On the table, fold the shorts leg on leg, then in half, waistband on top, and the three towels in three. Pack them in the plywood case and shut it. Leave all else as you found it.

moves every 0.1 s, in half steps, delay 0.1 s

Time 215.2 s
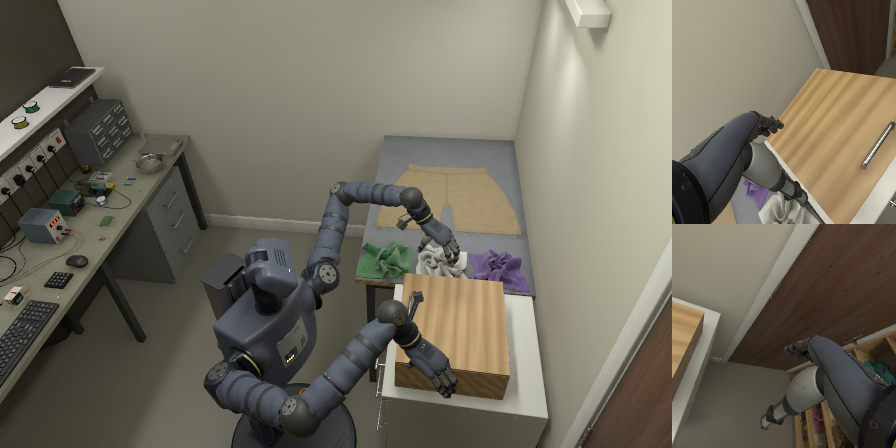C541 R539778428500600500583500444096t515488623i521606624m504606625r487607622l472604602e460758394 L562790544500600500417500556096t515512623i521394624m504394625r487393622l472396602e487770608

hold
L498490513500490500500
L494476531500476500500
L491466541500468500500
L490464544500466500500
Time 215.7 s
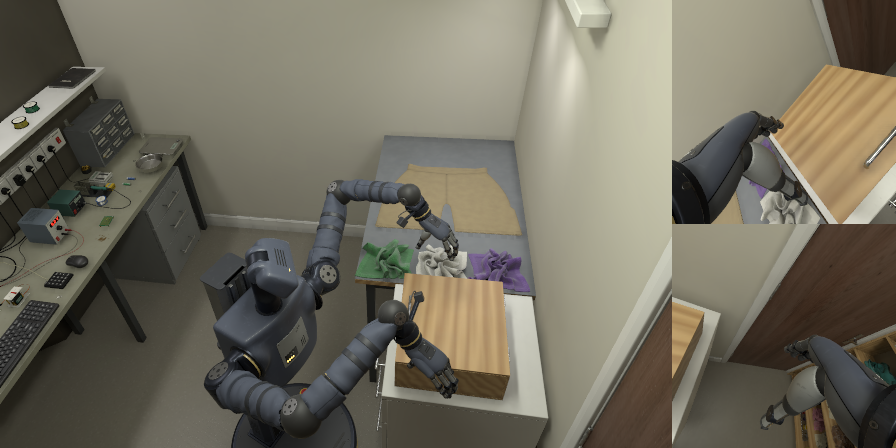C541 R540778428500600500583500444096t515488623i521606624m504606625r487607622l472604602e460758394 L561787548500600500411500546096t515512623i521394624m504394625r487393622l472396602e484768608

L493464545500466500500
L493464545500466500500
L493466545500466500500
L493466545500466500500
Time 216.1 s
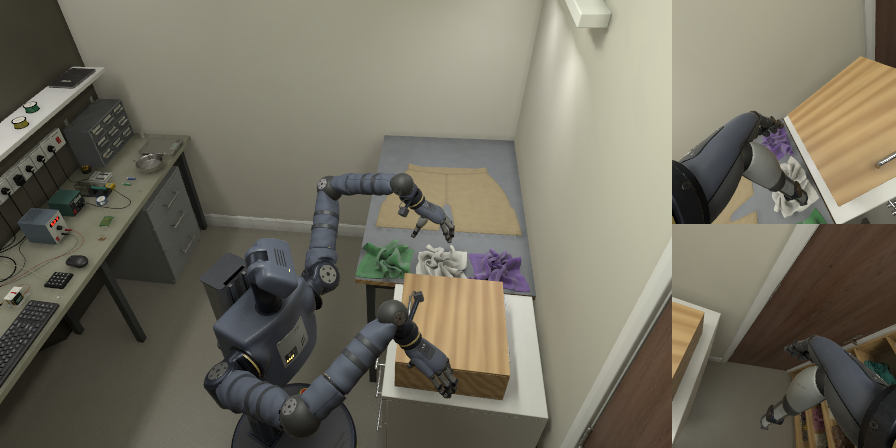C541 R539778428500600500583500444096t515488623i521606624m504606625r487607622l472604602e460758394 L559779558500600500402500522096t515512623i521394624m504394625r487393622l472396602e476762607

L493464545502464499500
L493464545503464501500
L492464543500466500500e489484492
L492464543500466500500e499496498
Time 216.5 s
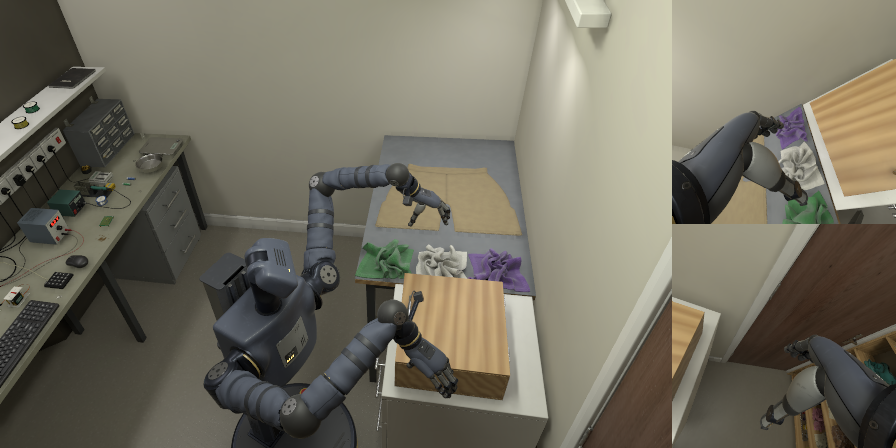C541 R539778428500600500583500444096t515488623i521606624m504606625r487607622l472604602e460758394 L557771568500600500400500495096t515512623i521394624m504394625r487393622l472396602e470755604

L494466547500466500500e504500500
L494466547500466500500e499490494
L492466543500466500500e500486491
L489464542503466501500e505488493
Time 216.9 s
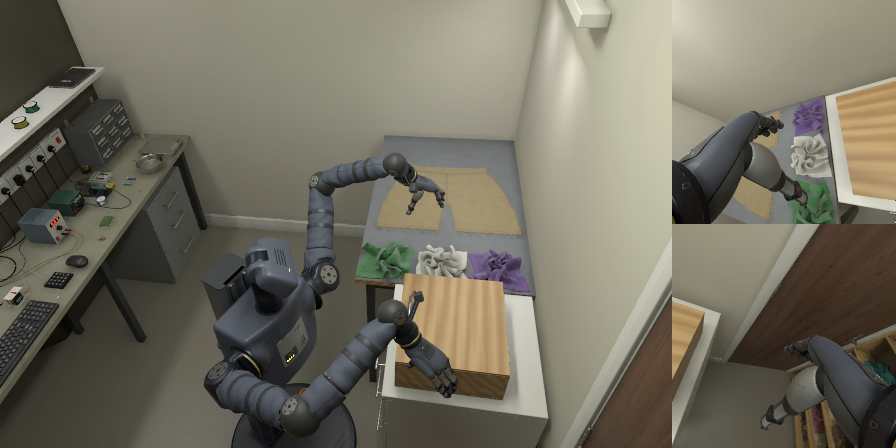C541 R539778428500600500583500444096t515488623i521606624m504606625r487607622l472604602e460758394 L556763579500600499406500467096t515512623i521394624m504394625r487393622l472396602e469754603

L490464544501466502500
L494466547500466500500
L494466547500464500500
L492464543502464499500
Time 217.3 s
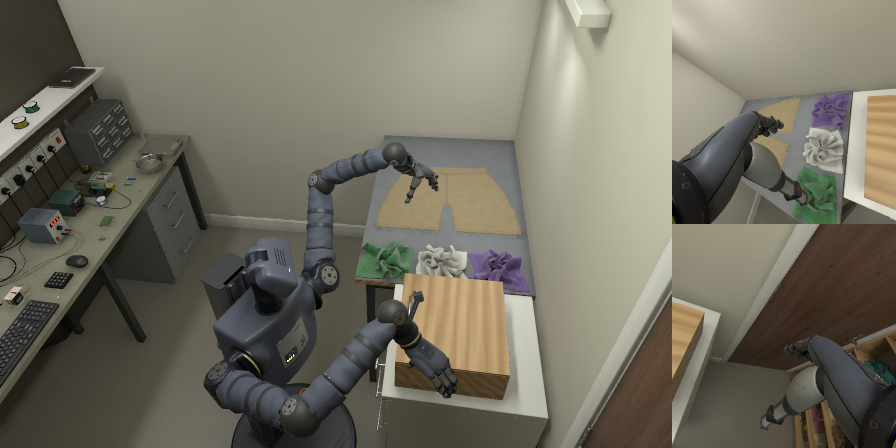C541 R539778428500600500583500444096t515488623i521606624m504606625r487607622l472604602e460758394 L554756588500600500416500446096t515512623i521394624m504394625r487393622l472396602e469750601

L492464543502466499500
L492466543500466500500
L493466545500466500500
L493466545501466502500
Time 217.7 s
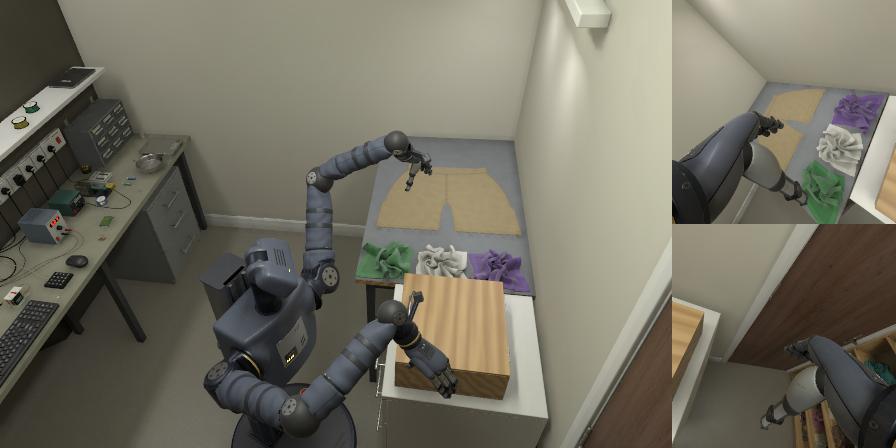C541 R539778428500600500583500444096t515488623i521606624m504606625r487607622l472604602e460758394 L552748597500600499433500426096t515512623i521394624m504394625r487393622l472396602e469744596

L495474532501474502500
L498488513
L499498503502498499500
hold
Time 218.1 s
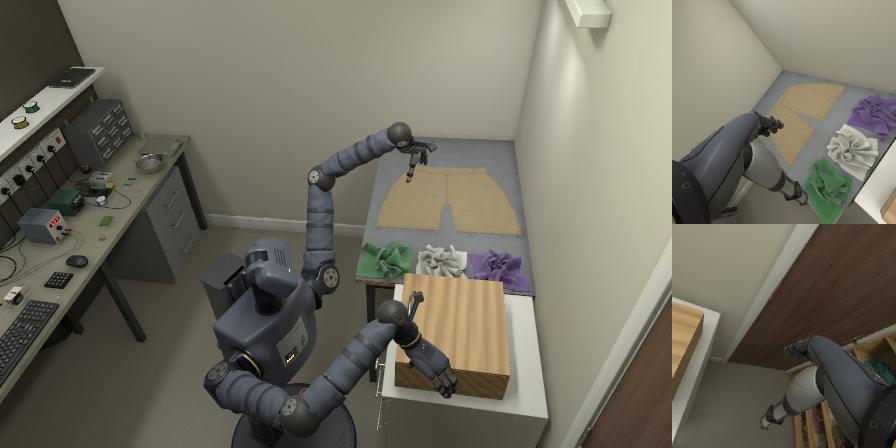C541 R539778428500600500583500444096t515488623i521606624m504606625r487607622l472604602e460758394 L551744603500600500444500417096t515512623i521394624m504394625r487393622l472396602e470739592

hold
R499500498 L501500497
R498500496 L503498496 B500500502
R497500495 L504498495 B500500505
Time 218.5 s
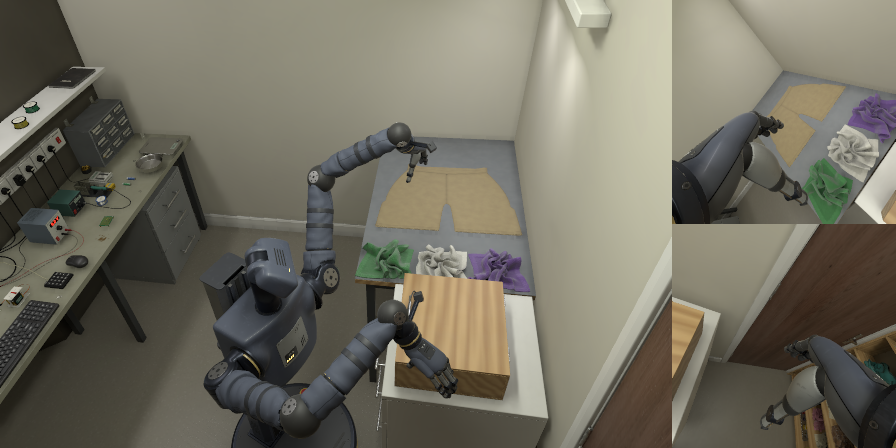C541 R539778428500600500583500444096t515488623i521606624m504606625r487607622l472604602e460758394 L551744603500600500444500417096t515512623i521394624m504394625r487393622l472396602e470739592

R497500495500502500500 L504500495500502500500 B500500507
R494500494 L505500493 B500500509
R493498490500502500500 L508500489500502500500 B500500511
R492498486500504500500 L510500485500504500500 B500500513
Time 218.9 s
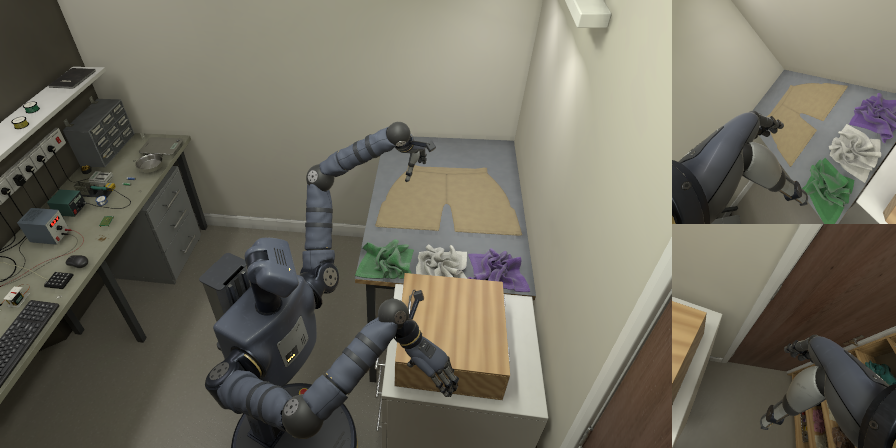C541 R540778429500600500584500445096t515488623i521606624m504606625r487607622l472604602e461758394 L550744604500600500445500416096t515512623i521394624m504394625r487393622l472396602e469739592

R491500484500504500500 L515500481 B500500515
R488500482500504500500 L517500477500504500500 B500500516
R488500477500506500500 L521500475500506500500 B500500517
R485500472500506500500 L523500471500508500500 B500500519
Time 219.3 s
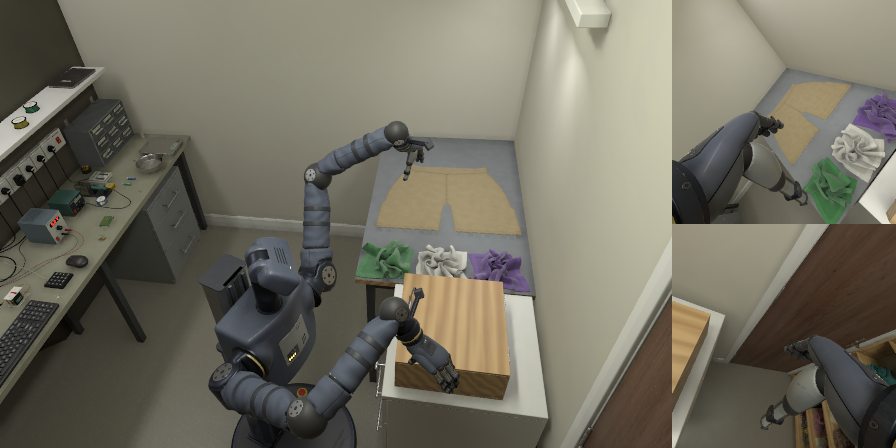C541 R541778431500600500584500446096t515488623i521606624m504606625r487607622l472604602e464758393 L549744606500600500447500415096t515512623i521394624m504394625r487393622l472396602e467738594

R484500470500506500500 L524498469500508500500 B500500521
R484500470500508500500 L526500468499506498500 B500500522
R481500469500508500500 L528500464499508498500 B500500522
R479500466500508500500 L532500462498508501500e520488482 B500500523
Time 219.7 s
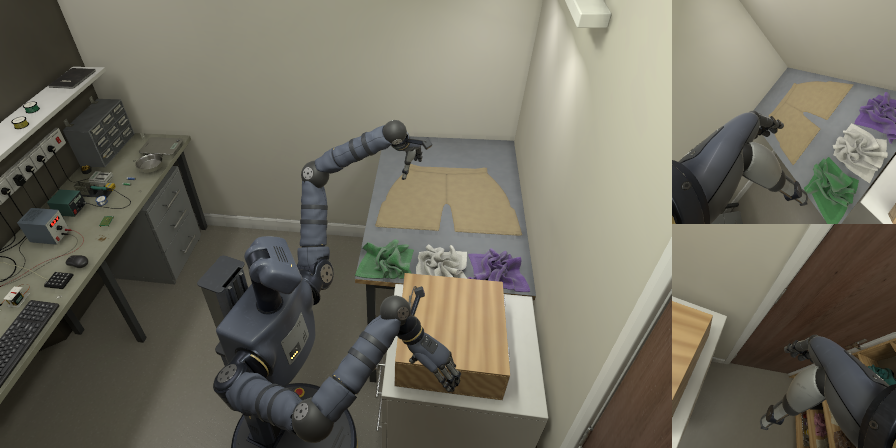C541 R542778432500600500585500447096t515488623i521606624m504606625r487607622l472604602e467759392 L547744607500600500447500415096t515512623i521394624m504394625r487393622l472396602e465737595

R480500463500508500500 L533500460500508500500e521486480 B500500523
R479500461500510500500 L532498458500508500500 B500500524
R478500460500510500500 L532500458500510500500 B500500524
R479498461500508500500 L534500459500510500500 B500500524
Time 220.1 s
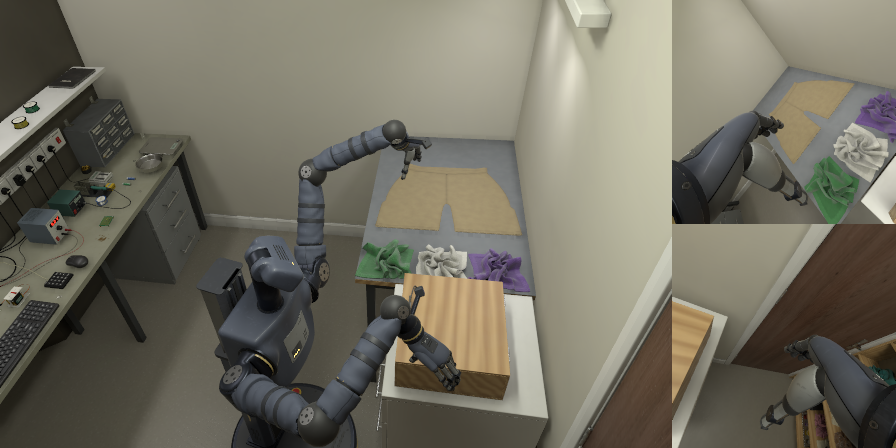C541 R542778433501600500585500447096t515488623i521606624m504606625r487607622l472604602e470759390 L547744608500600500448500415096t515512623i521394624m504394625r487393622l472396602e463734594

R480498463499508503500 L534500459500510500500 B500500524
R479500461499510503500 L534498459499510498500 B500500523
R478500460500510500500 L534500459499508498500 B500500522
R477500462500508500500 L534500459500508500500 B500500521
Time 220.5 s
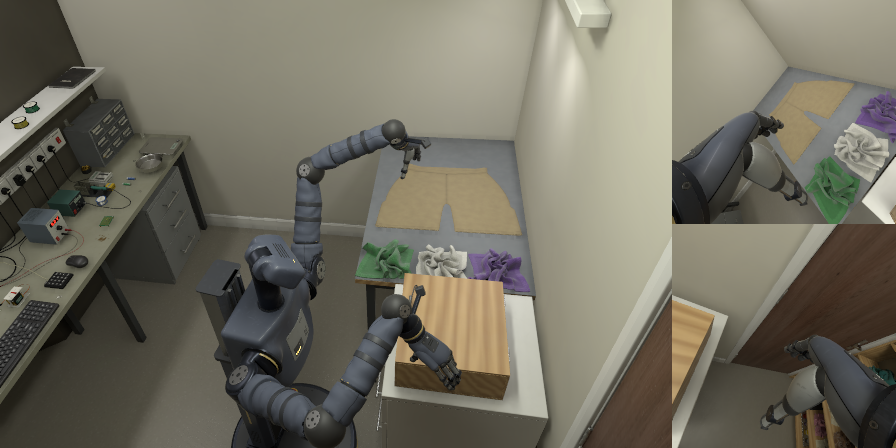C541 R542778433500600500585500448096t515488623i521606624m504606625r487607622l472604602e474760387 L547744608500600500448500415096t515512623i521394624m504394625r487393622l472396602e462732594

R477500462500508500500 L533500460500510500500 B500500521
R481500465500508500500 L532500462500510500500 B500500520
R483498468500508500500 L529500466500508500500 B500500518
R483498468500508500500 L529500466500506500500 B500500517
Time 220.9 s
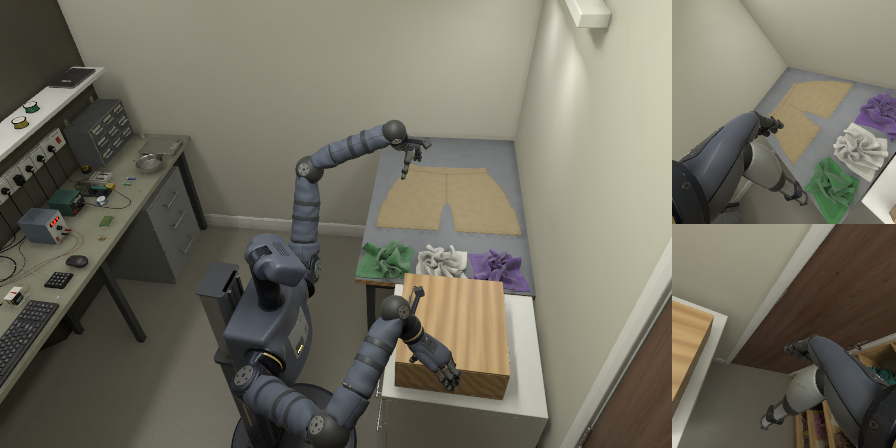C541 R542778432500600500585500448096t515488623i521606624m504606625r487607622l472604602e476761385 L547744608499600500447500415096t515512623i521394624m504394625r487393622l472396602e461730593

R483500468500508500500 L527498465499506498500 B500500515
R484500470500506500500 L524500469499506498500 B500500513
R486500474500506500500 L521500472500506500500 B500500511
R487500480500506500500 L519500476500506500500 B500500510
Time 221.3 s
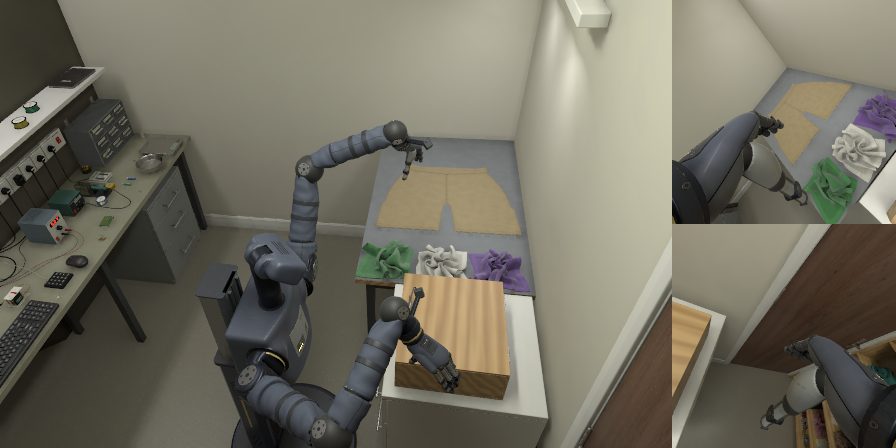C541 R541778431500600500585500447096t515488623i521606624m504606625r487607622l472604602e477762384 L548744607500600500447500415096t515512623i521394624m504394625r487393622l472396602e461729593

R490500482 L516498480500506500500 B500500508
R491500484500504500500 L514500483 B500500505
R492500486 L513500486500502500500 B500500503
R493500488499502503500 L509500488500502500500
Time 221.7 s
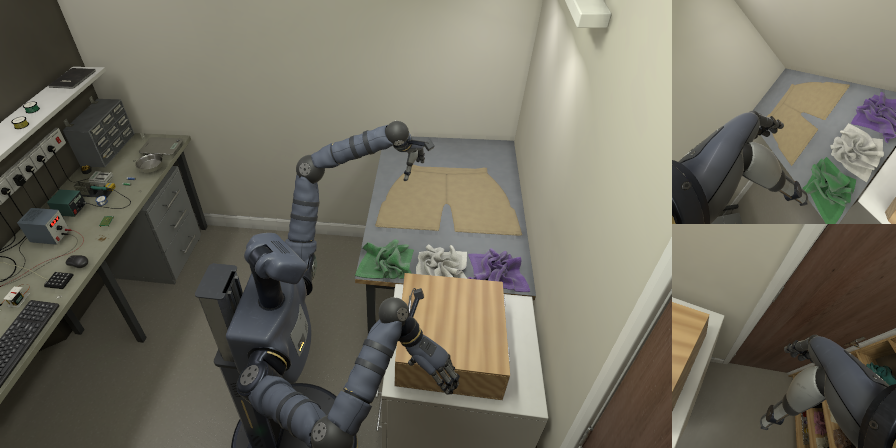C541 R540778430501600500584500446096t515488623i521606624m504606625r487607622l472604602e477763382 L550744605500600500446500416096t515512623i521394624m504394625r487393622l472396602e463729591

R495500491499502503500 L506500490500502500500
R497500495500502500500 L505500493499502498500
hold
hold
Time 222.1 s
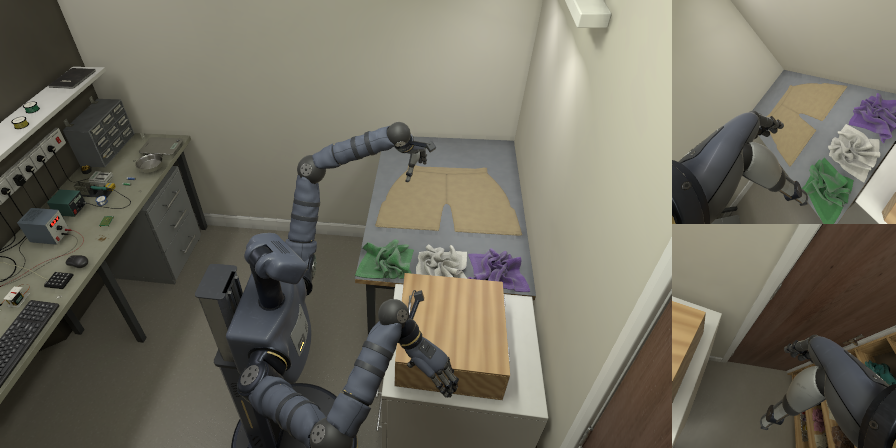C541 R540778428500600500583500445096t515488623i521606624m504606625r487607622l472604602e476763382 L551744603500600500445500417096t515512623i521394624m504394625r487393622l472396602e463728591

R501502502504498495500t500501501i500499501m500498500r500498500l500499501 L498504488500504500500t500499500i500501500m500502500r500502500l500501501e499506510
R504506503508494489500t500510501i500490501m500490500r500490500l500493504e484504484 L496510472500510500500t500490501i500510501m500510500r500510500l500507504e498514522
R506510503512492484500t500512501i500487501m500488500r500488500l500492504e472506474 L494518455500516500500t500488501i500513501m500512500r500512500l500508504e498522530
R508512507516488480500t500514501i500487500m500488500r500489500l501492504e471516468 L491522446500518500500t500486501i500513501m500512500r500512500l501508504e501526536
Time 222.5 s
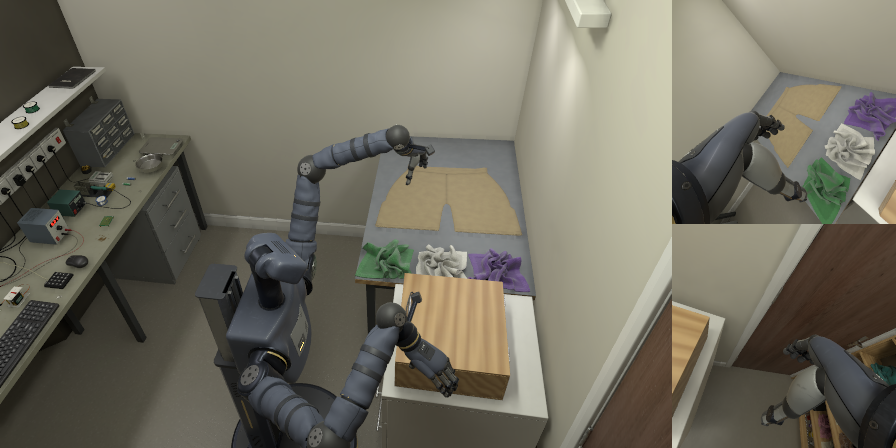C541 R541779429505600504585498447089t515494624i521598625m504600625r488600622l472600605e475763380 L551746599500600500441500419090t515506624i521402625m504400625r488400622l472400605e463730593

R508514507517488477500t500513500i500488500m500488500r500488500l501492503 L491524441500520500500t500487500i500512500m500512500r500512500l501508503e504526532
R510514506517488477500t500504500i500499500m500497500r500493500l500493503 L493528440500522500500t500488500i500511500m500512500r500512500l500508503e501518522
R511514508519488476500t500511500i500495500m500497500r500493500l500492502 L494530442500522500500t500497500i500500499m500501500r500506500l500507502
R510514506519488476500t500503500m500497500r500497500e480548468 L492528443498520501500t501484499i500507500m500504500r500505500l500508501
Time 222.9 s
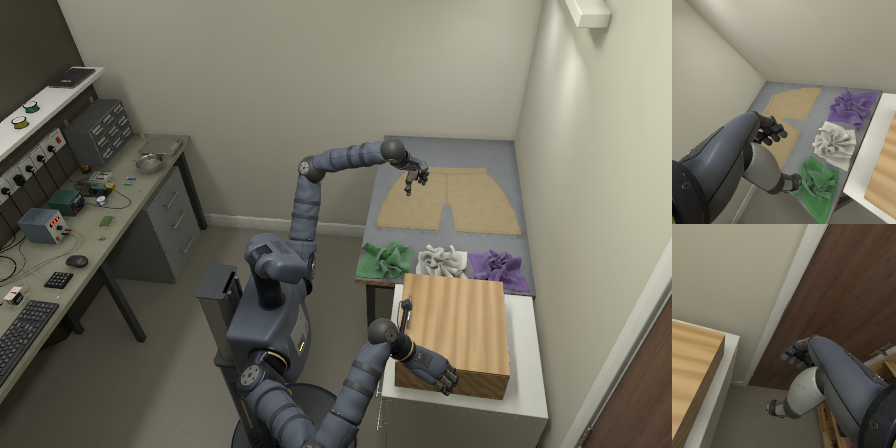C541 R543781431520596518588490454067t515507624i521588626m504589625r488587622l472590609e469768373 L549752587501600500429501430059t515490624i521417626m504415625r488415622l472410609e463735599

R508514507517488477500t500503500m500495500r500497500l500497500 L491528446498520501500t500498500i500502500m500501500
R510514506517488477500t500501500m500499500 L493530445500522500500t501485498i500510499m500507499
R511516508517488477500t501516498i500492499m500497499 L492534447500522500500t499504500i500501500m500503500
R511516508519488476500t500499500i500499500m500498500 L492534447498520501500i500499500m500502500
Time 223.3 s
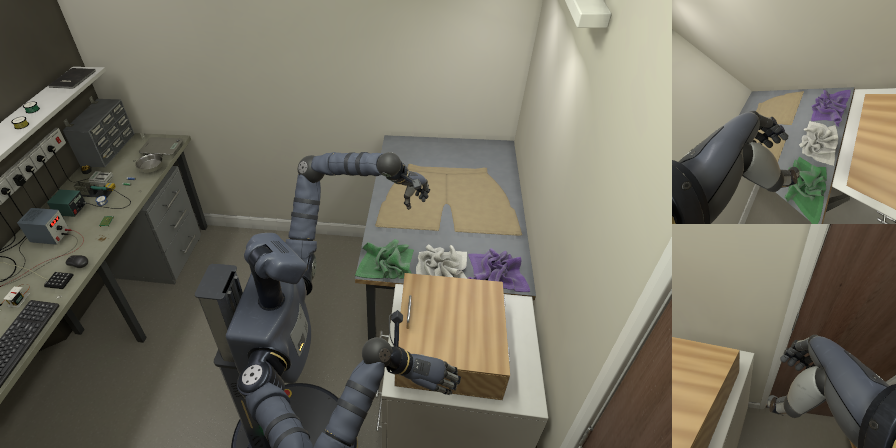C541 R546784433534588532590480460057t515512625i521583625m504585625r488584622l472585609e465778367 L547758575500600501419501442044t516479624i521423625m504419625r488419622l473417610e462736601

R511516508519486476500i500502500 L492532447498520501500
R510516506517486477500 L493534449500522500500
R510516506517488477500t500497500 L493536449500522500500
R511516508517488477500 L494536451500520500500
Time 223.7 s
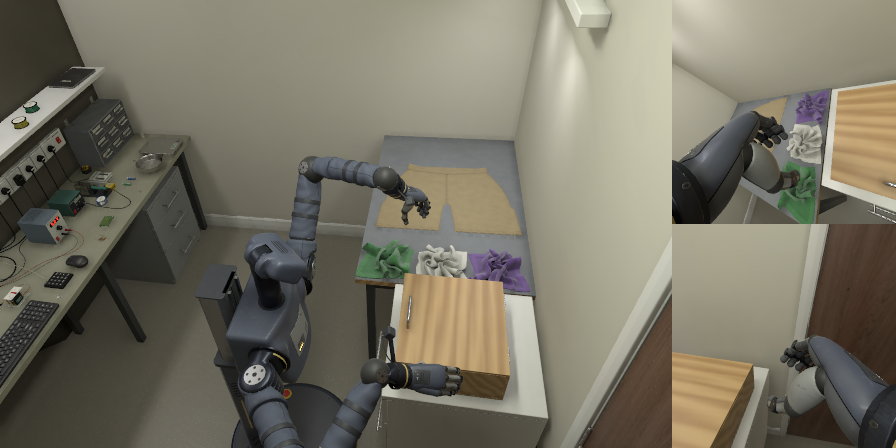C541 R549788436546574549588468466057t515511624i521583625m504583625r488584622l472586609e457789361 L546766562500600500410500457052t515486624i521420625m504419625r488419622l473417610e463737603

R511516508519488476500 L494536451498520501500
R511516508519488476500 L494536451498522501500
R511516508517488477500 L493538454500522500500
R511516508517488477500 L493538454500520500500
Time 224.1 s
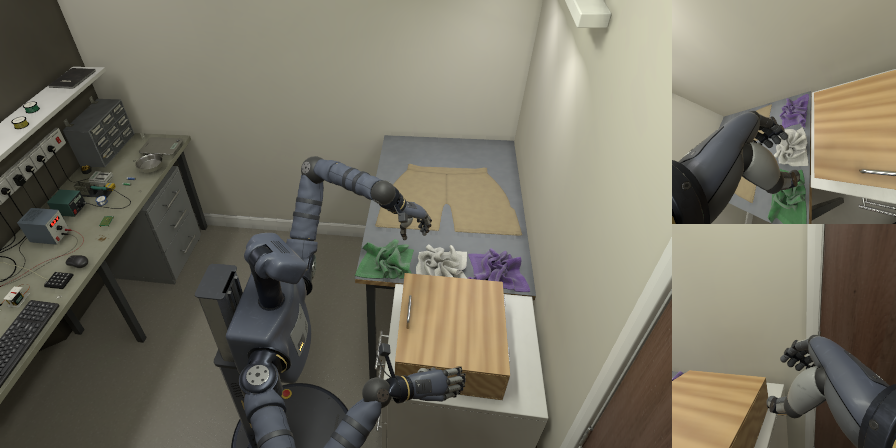C541 R552790438552558562585457469057t515511624i521583625m504583625r488584622l472586609e453797359 L544775551500600501404500472052t515486624i521420625m504419625r488419622l473417610e465738603

R514518508519488476500 L493538454500520500500
R514518508519488476500 L494538455499522498500
R512518509517486477500 L494540455497522499500
R512516509517486477500e505576513 L494542455498520501500
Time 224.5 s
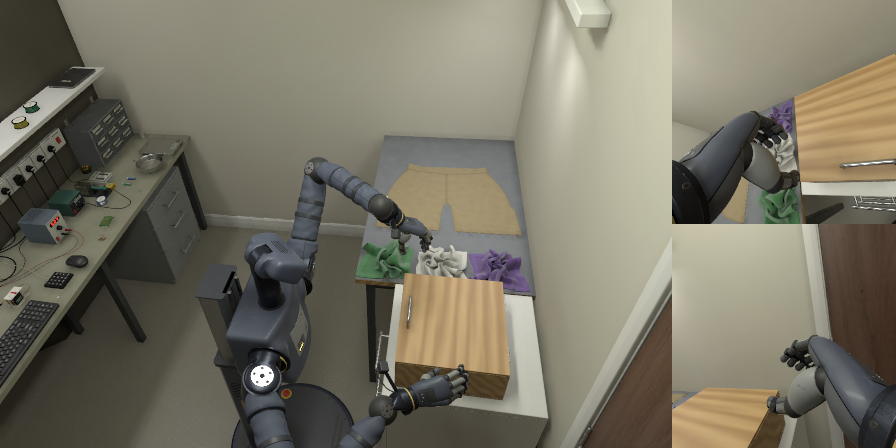C541 R554793440554540574579446471057t515511624i521583625m504583625r488584622l472586609e452807359 L543783541500600500401500487052t515486624i521420625m504419625r488419622l473417610e468739603

R515516510517488477500e511596524 L493542458500518500500
R515518508518488479500e511604533 L493542458500514500500
R514518508518488479500 L495542457498514501500
R514518508519488476500 L494546460498514501500
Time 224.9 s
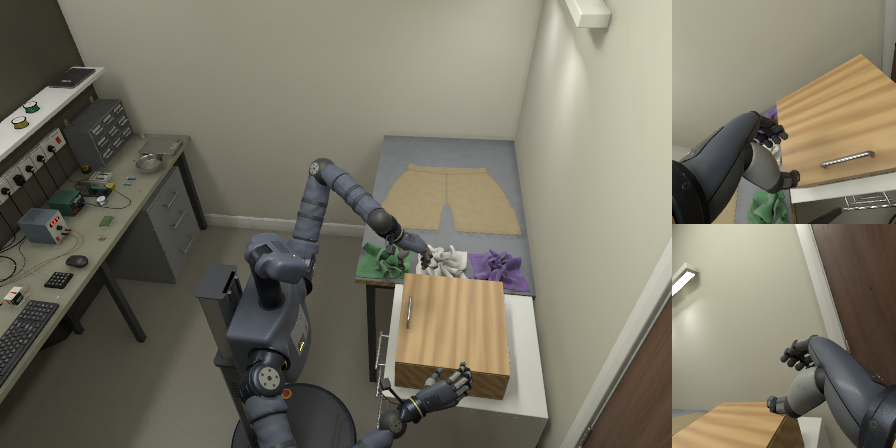C541 R557796443552523582574439471057t515511624i521583625m504583625r488584622l472586609e453823364 L542791533500600500400500498052t515486624i521420625m504419625r488419622l473417610e471739601

R514518508519488476500 L493548463500512500500
R515520508519488476500 L493548463500512500500e535510490
R516518509517488477500 L495548462500514500500e545520494
R516518512517488477500e523542542 L496552463500512500500e540514490
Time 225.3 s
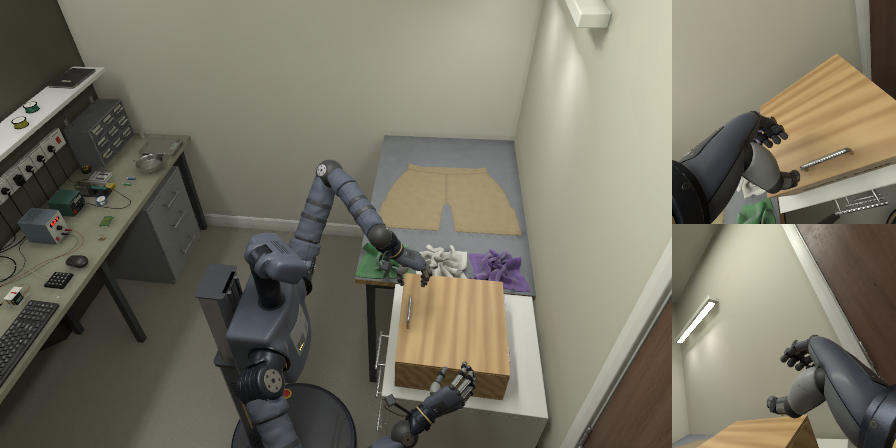C541 R560800445545501589564430468057t515511624i521583625m504583625r488584622l472586609e457843376 L540803524500600500400500509052t515486624i521420625m504419625r488419622l473417610e480740598

R516516512517488477500e525528537 L494552464500512500500e537510484
R514516508518490479500e529518532 L493550465500512500500e543520490
R511512508516490482500e525510525 L495542473497510499500e537520493
R508508507511492487500e521504518 L497530481497508499500e523510492
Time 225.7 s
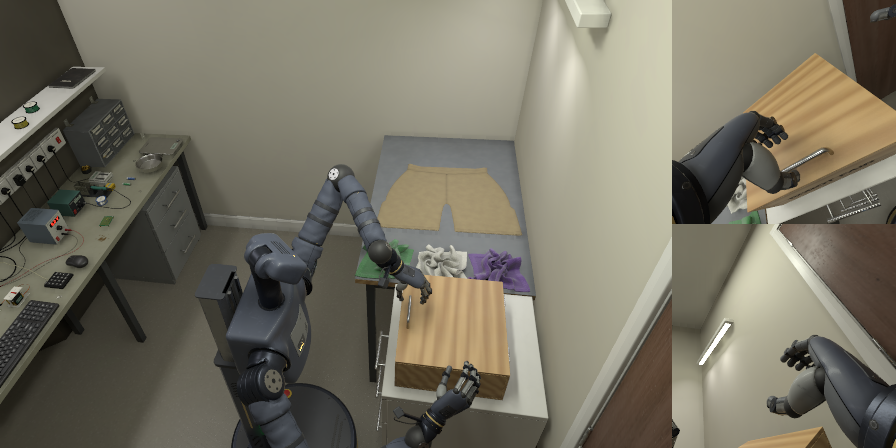C541 R563802447537483591555425464057t515511624i521583625m504583625r488584622l472586609e463848383 L539814517500600500402500518052t515486624i521420625m504419625r488419622l473417610e488743595

R505504504505496493500 L499514489
L498504496
hold
hold
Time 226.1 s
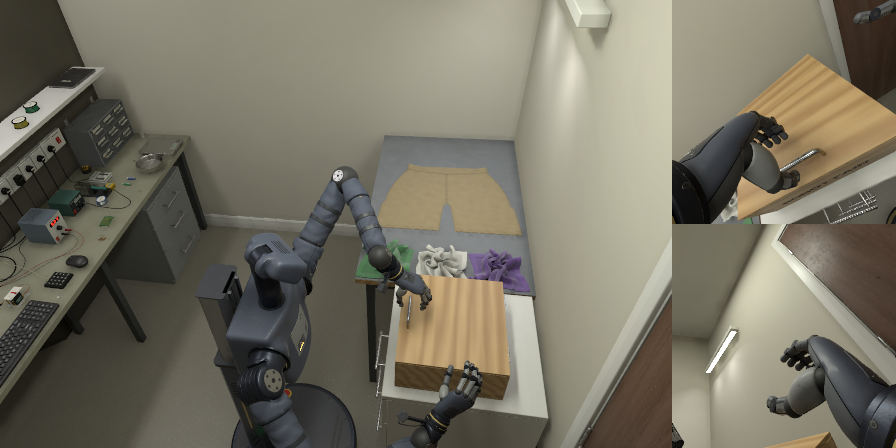C541 R563803447534479592553424463057t515511624i521583625m504583625r488584622l472586609e464848384 L539816515500600500402500520052t515486624i521420625m504419625r488419622l473417610e490743594

hold
hold
L498522501t500495500i500505500m500505500r500505500l500503500e515516503
L494544501e529532507
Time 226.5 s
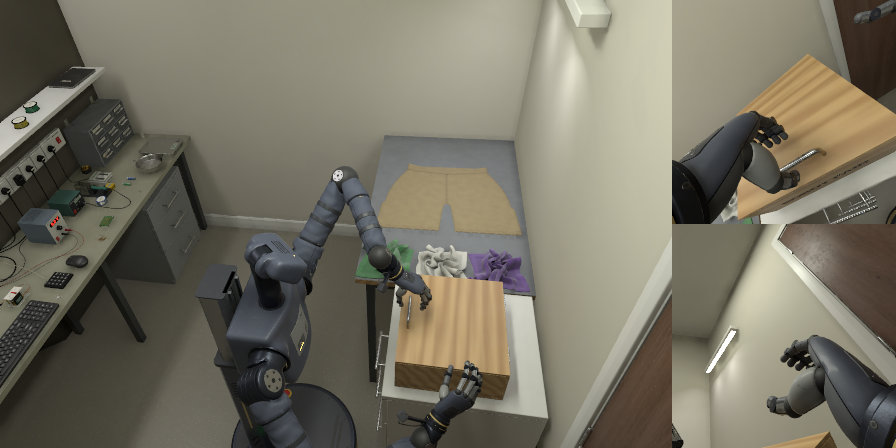C541 R563803447534479592553424463057t515511624i521583625m504583625r488584622l472586609e464848384 L539817515500600500402500519050t515485624i521421625m504421625r488420622l473418610e491745594

L495556503t500495500i500505500m500505500r500505500l500503500e530530502
L496552502t500496500i500504500m500504500r500505500l500503500e523520497
L496530500t501492499i500504500m500502500l500505500
L497510499t500498500i500502500m500502500r500502500l500501500
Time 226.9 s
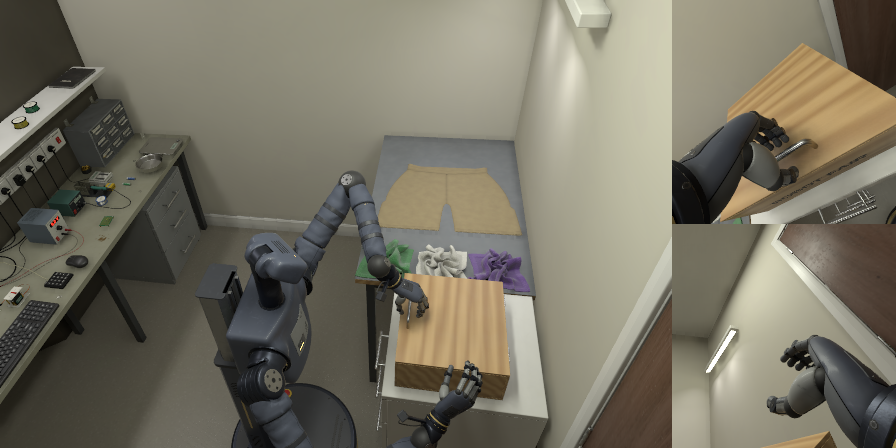C541 R564803447535480592553424463057t515511624i521583625m504583625r488584622l472586609e464848384 L538827516500600500402500519038t515480624i521427625m504426625r488426622l472422610e495749595

Lt500493499i500504500m500503500l500502500
Lt500502500i500499500m500501500
Li500499500
Lt500504501
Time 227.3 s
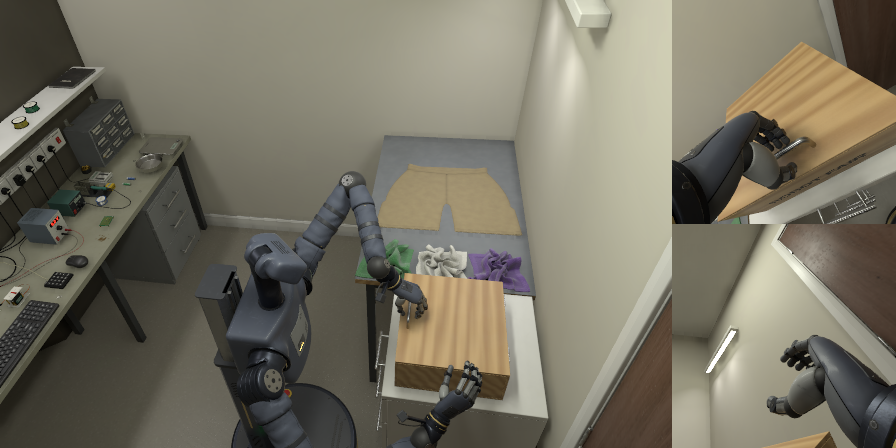C541 R563803447535480592553424463057t515511624i521583625m504583625r488584622l472586609e464848384 L538827516500600500402500519033t515476624i521429625m504428625r488427622l472425610e496750594

Lt500497501i500505500m500505500r500505500l500504500
Li500505500m500505500
Lt500495500i500505500m500505500r500505500l500504500
Lt500495500i500505500m500505500r500505500l500505500
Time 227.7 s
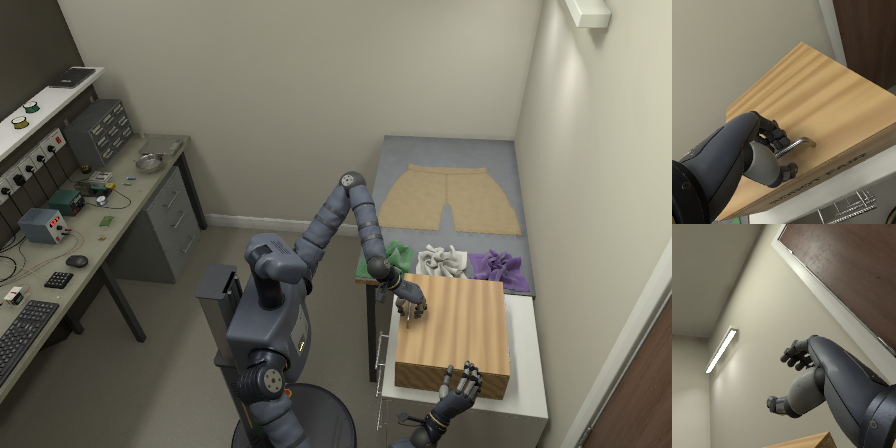C541 R563803447535480592553424463057t515511624i521583625m504583625r488584622l472586609e464848384 L538827515500600500402500519028t515475625i521432625m504432625r488431622l472428610e496749594

Lt500495500i500505500m500505500r500505500l500505500
Lt500495500i500505500m500505500r500505500l500505500
Lt500495500i500505500m500505500r500505500l500506500
Lt500495500i500505500m500505500r500505500l500506500
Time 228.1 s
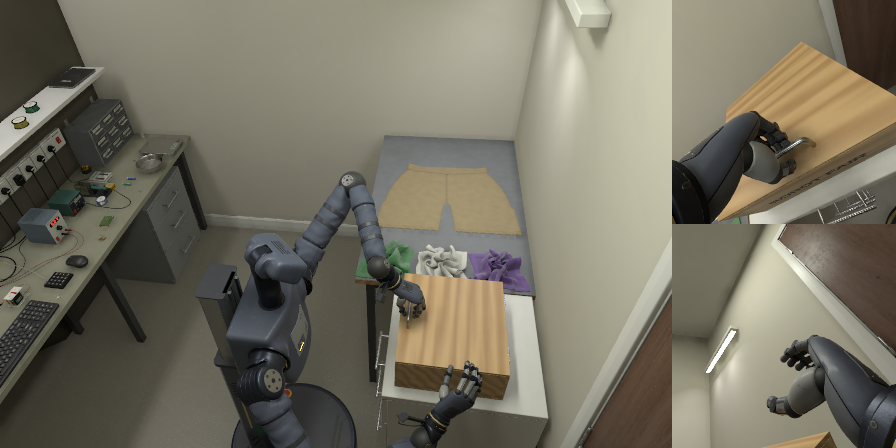C541 R563803447535480592553424463057t515511624i521583625m504583625r488584622l472586609e464848384 L538827515500600500402500519016t515469625i521438625m504438625r488438622l472434610e496749594

Lt500495500i500505500m500505500r500505500l500506500
Lt499495500i500505500m500505500r500505500l500506500
Lt499495500i500505500m500505500r500505500l501506500
Lt500495500i500506500m500505500r500505500l501506499
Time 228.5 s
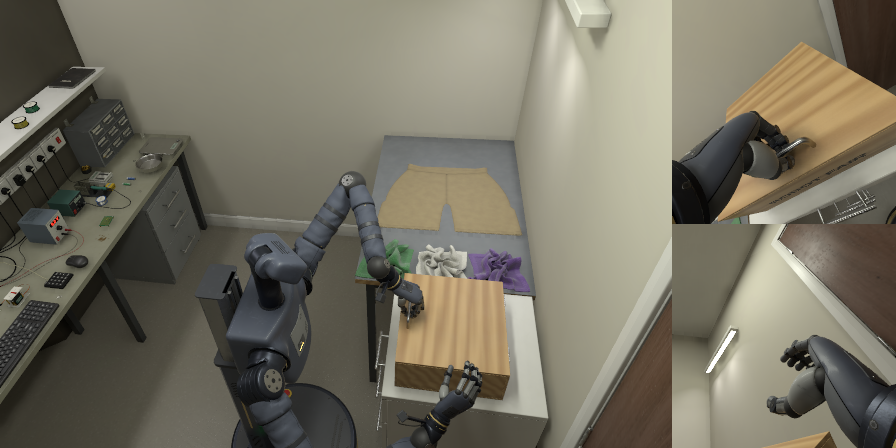C541 R563803447535480592553424463057t515511624i521583625m504583625r488584622l472586609e464848384 L538827515500600500402500519003t515463625i521445626m504445625r488444622l472442610e496749594

Li500502500m500501500r500504500
Lt501489496i500506498m500503499r500506500l500505500
Lt503475489i499512494m500506497l500501500
Lt505464480i498518491m501509495l501503499
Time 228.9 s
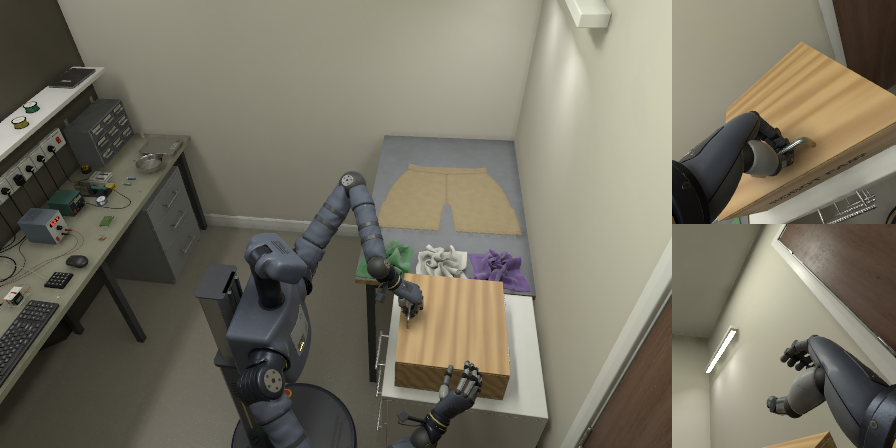C541 R563803447534480592553424463057t515511624i521583625m504583625r488584622l472586609e464848384 L538827516500600500402500520000t515458624i521450625m504450624r487451622l472447610e496750594

Lt506465479i498518490m501508495l501504499
L504492500501500502500t506466480i498518491r500501500l501503499
L506482499l501504499
L511468499502498504500
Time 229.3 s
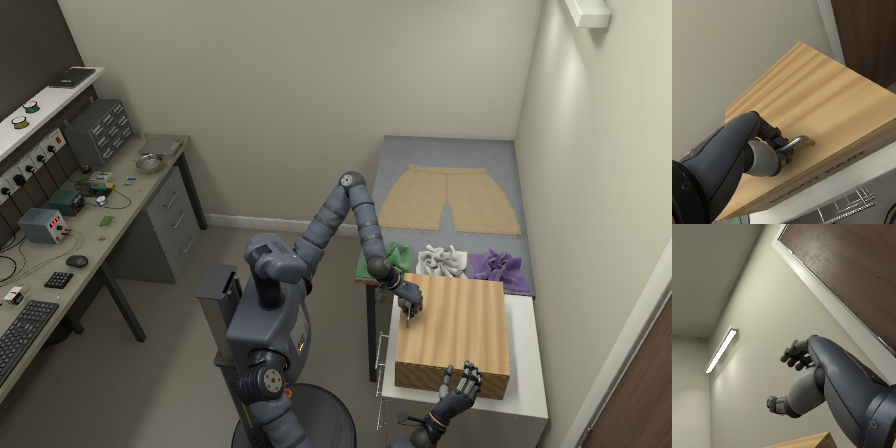C541 R563803447534480592553424463057t515511624i521583625m504583625r488584622l472586609e464848384 L537826516499600500402499520000t514455623i520449625m505451623r488453622l472446610e495749595

L512456498501498506500i499519490
L514448497502498508500
L517448498502498508500
L519448497502498508500l502505498
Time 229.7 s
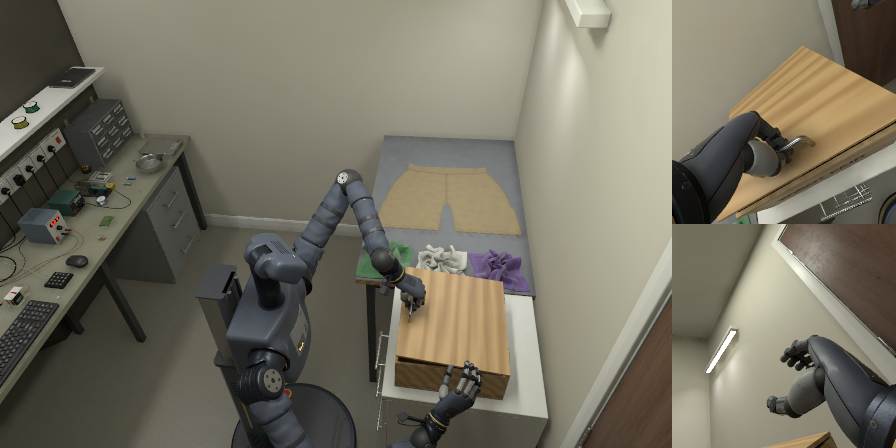C541 R563803447534480592553424463057t515511624i521583625m504583625r488584622l472586609e464848384 L539817515494600501402494520000t514456623i520449625m505451623r488453622l471446610e493746594

L520448496502498508500
L522448495502500508500
L523450497501500506500
L525450496501498506500
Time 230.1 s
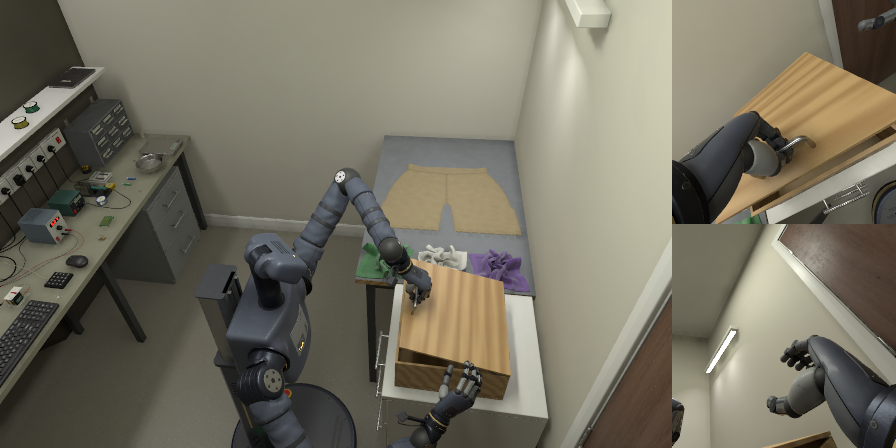C541 R563803447534480592553424463057t515511624i521583625m504583625r488584622l472586609e464848384 L542808515489599502403488521000t514456623i520449625m505451623r488453622l471447610e492744593

L527452495502498508500
L528452494502498508500e512494480
L528454494502498508500e518500479
L530456493502498508500l502504499e523504479
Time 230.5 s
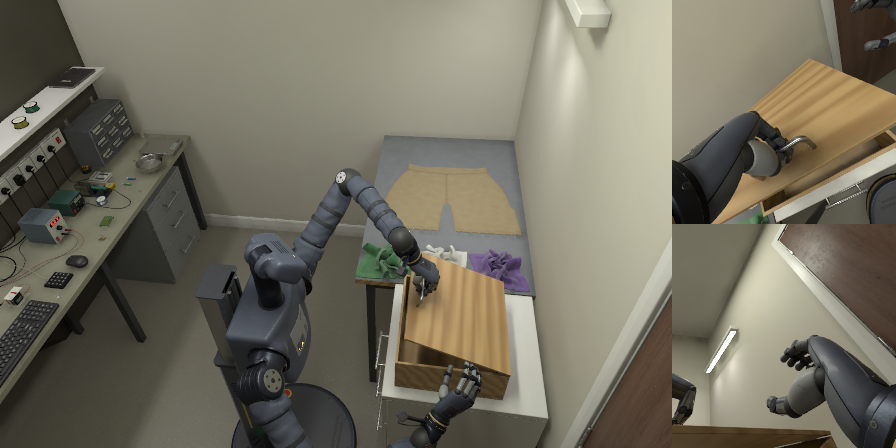C541 R563803447535480592553424463057t515511624i521583625m504583625r488584622l472586609e464848384 L547798514483599503404483520000t514455623i520449625m505451623r488453622l471446610e493743590

L531456494504498507500e523504476
L533458494504498507500
L535458493502498508500e521498468
L535458493502498508500e527504470
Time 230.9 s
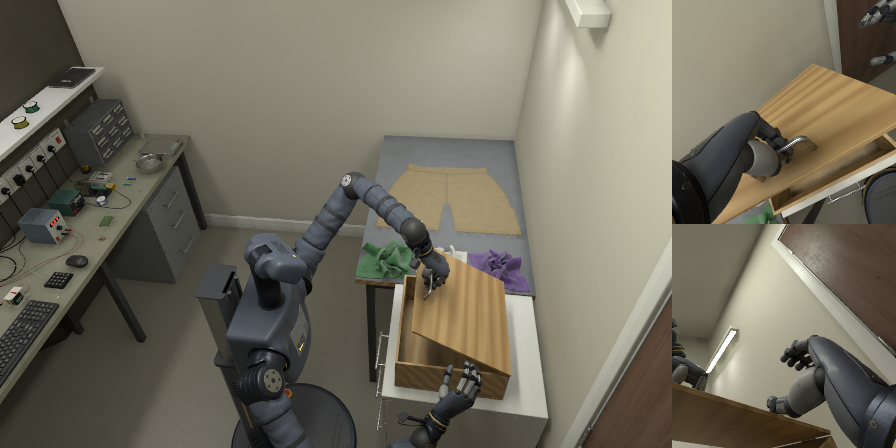C541 R563803447535480592553424463057t515511624i521583625m504583625r488584622l472586609e464848384 L553788512477597504405476520000t514455623i520449625m505451624r488453622l471446610e499744584

L536460492502500508500l502505498e535514467
L534466491503500505500e546532471
L526474493503498505500e555550475
R500500500 L517484498e543546483
